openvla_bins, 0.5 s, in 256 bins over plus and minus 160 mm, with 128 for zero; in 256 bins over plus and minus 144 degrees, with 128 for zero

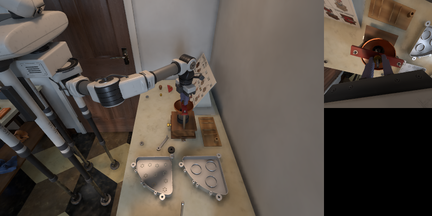R 121 -37 861, 4 74 67, 49 57 -66, 22. Base. Camera 786, -5 -74 -67

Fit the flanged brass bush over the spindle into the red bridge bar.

127 129 128 128 128 128 3 128 128 128
